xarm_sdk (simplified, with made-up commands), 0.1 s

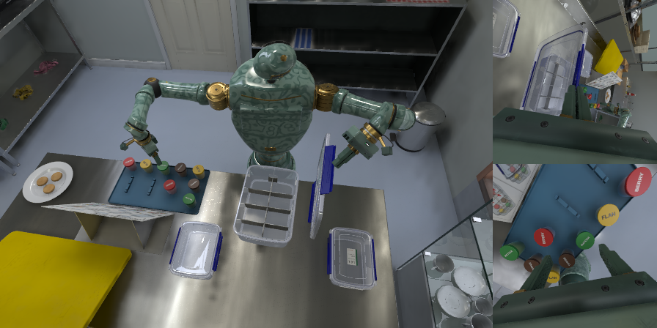R 334 -526 181, 0 1 -100, -68 -73 -1, 85. L 509 231 426, 41 -65 -64, -6 -72 69, 2. Base. Camera 1062 34 1204, -57 -10 -82, -9 99 -7
right.set_servo_cartesian([333.8, -526.1, 180.6, -179.5, 0.5, -42.9])
right.set_gripper_position(655)
left.set_servo_cartesian([508.8, 231.5, 426.2, 132.7, -19.6, 14.9])
left.set_gripper_position(16)
base.move(0.0, 0.0, 0.0)

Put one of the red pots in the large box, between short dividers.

right.set_servo_cartesian([318.1, -585.7, 180.0, -180.0, 0.0, -36.9])
left.set_servo_cartesian([508.9, 231.8, 426.5, 132.5, -19.5, 15.0])
left.set_gripper_position(4)
base.move(0.1, 0.1, 0.0)
